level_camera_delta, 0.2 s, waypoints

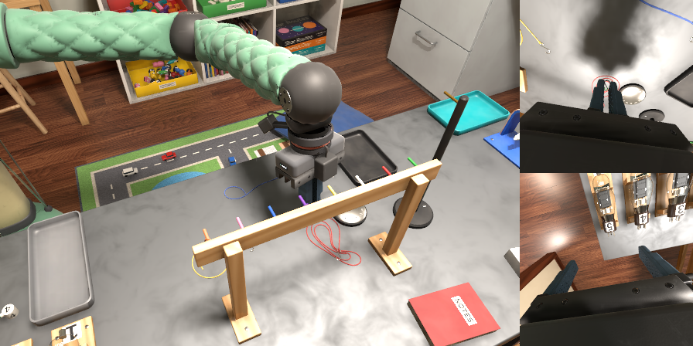R -549 408 -71, 0 100 0, 92 0 39, 110. L 82 534 429, 7 98 -16, 79 5 62, 9. Camera 586, -1 73 68, 100 1 0

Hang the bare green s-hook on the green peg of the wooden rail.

R500500500500500500500 L504491500492483501499
